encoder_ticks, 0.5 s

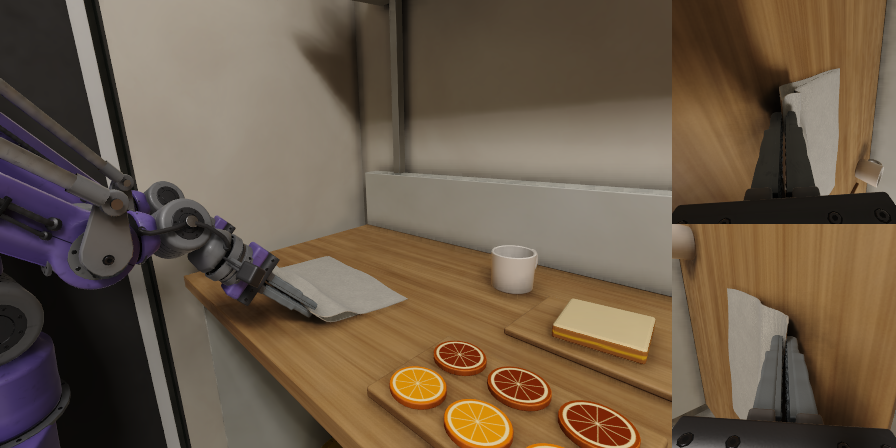R joints -56 21 125 -27 43 -61, 368 327 31, 58 43 -69, -55 -42 -72, 3. L joints 63 -10 134 34 46 -128, 221 518 31, 58 43 -69, 55 41 72, 3. Torso joints 283. Camera 505 -206 310, -14 96 -25, 99 13 -7
1407,2285,3471,1736,2540,1356,3,2766,1933,3573,2431,2577,592,3,283

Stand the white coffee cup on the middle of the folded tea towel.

1407,2285,3472,1736,2540,1356,32,2766,1933,3574,2431,2577,592,32,283
